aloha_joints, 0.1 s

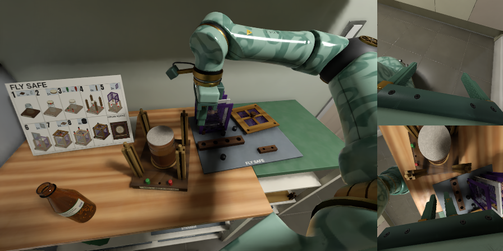R joints 110 53 -89 118 -115 113 -39, 424 -215 1063, 1 6 -100, 92 -39 -1, 20. L joints -5 25 -55 40 70 -64 17, -97 336 468, -71 -1 -71, 12 98 -13, 110. Torso joints 311. Base. Head -27 44. Camera 149 -36 1351, 64 -32 -70, -45 -89 0
[-0.087, 0.444, -0.955, 0.695, 1.221, -1.110, 0.297, 1.00, 1.923, 0.932, -1.554, 2.058, -2.007, 1.976, -0.678, 0.18, 0.311, 0.000, 0.000, 0.000, -0.465, 0.773]

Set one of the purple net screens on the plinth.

[-0.087, 0.444, -0.955, 0.696, 1.221, -1.111, 0.298, 1.00, 1.870, 1.066, -1.506, 1.996, -1.940, 1.860, -0.828, 0.18, 0.311, 0.000, 0.000, 0.000, -0.464, 0.772]
